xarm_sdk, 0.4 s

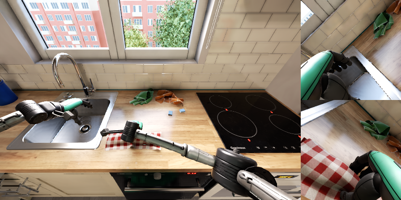R 439 96 173, 1 1 -100, 100 7 1, 39, tips 15 17 125, 21 70 126, 4 71 126, -12 66 122, -28 66 110. L 489 333 290, 25 -5 -97, -95 21 -25, 84, tips 15 2 125, 21 -96 126, 4 -96 125, -13 -96 122, -27 -94 107. Base. Head 0 39. Camera 90 0 714, 77 0 -64, 0 -100 0
right.set_servo_cartesian([438.8, 96.0, 173.5, 179.3, -0.4, 93.9])
right.set_gripper_position(346)
right.move_thumb(14.8, 16.7, 124.5)
right.move_index(20.8, 70.4, 125.6)
right.move_middle(4.4, 71.4, 125.8)
right.move_ring(-12.3, 66.0, 122.0)
right.move_little(-27.7, 66.3, 109.6)
left.set_servo_cartesian([489.3, 332.9, 290.0, -165.4, 0.3, -102.3])
left.set_gripper_position(740)
left.move_thumb(14.7, 2.5, 124.7)
left.move_index(21.1, -96.0, 125.7)
left.move_middle(3.9, -96.2, 125.3)
left.move_ring(-13.0, -96.0, 121.9)
left.move_little(-27.0, -94.2, 107.2)
base.move(0.0, 0.0, 0.0)
head.move(0.0, 38.9)

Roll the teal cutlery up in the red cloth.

right.set_servo_cartesian([440.0, 96.0, 172.3, 179.2, -0.3, 93.8])
right.set_gripper_position(173)
right.move_thumb(15.8, 26.8, 123.5)
right.move_index(20.8, 65.4, 124.6)
right.move_middle(4.4, 67.4, 124.8)
right.move_ring(-12.1, 64.4, 121.7)
right.move_little(-27.6, 66.2, 109.6)
left.set_servo_cartesian([489.6, 333.1, 289.8, -165.4, 0.2, -102.3])
left.set_gripper_position(737)
left.move_thumb(14.8, 2.4, 124.7)
left.move_index(21.1, -96.1, 125.7)
left.move_ring(-13.5, -96.1, 121.6)
left.move_little(-27.6, -96.6, 106.1)
head.move(0.2, 39.0)
